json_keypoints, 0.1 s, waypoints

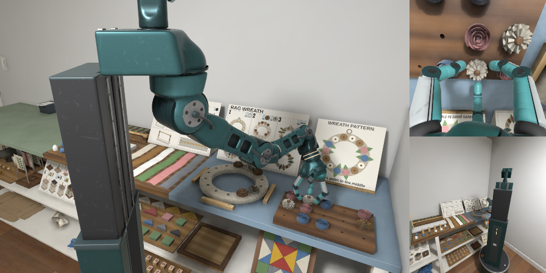R 550 272 912, -1 0 -100, -54 84 0, 52, tips 0 -34 152, 29 17 152, -30 17 152. Base. Camera 119 -634 1535, 3 93 -38, 100 -3 0
{"arm": {"points": [551.0, 271.8, 1032.1, 569.7, 241.8, 911.9, 530.8, 302.1, 912.3], "thumb": [0.0, -34.5, 152.2], "index": [29.3, 16.9, 152.3], "middle": [-29.6, 17.1, 152.0]}, "base": [0.0, 0.0, 0.000]}

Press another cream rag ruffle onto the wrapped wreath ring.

{"arm": {"points": [550.9, 271.8, 1028.5, 570.5, 241.7, 908.5, 531.0, 302.0, 908.5], "thumb": [0.0, -34.7, 152.2], "index": [29.5, 17.3, 152.3], "middle": [-30.1, 17.0, 152.1]}}
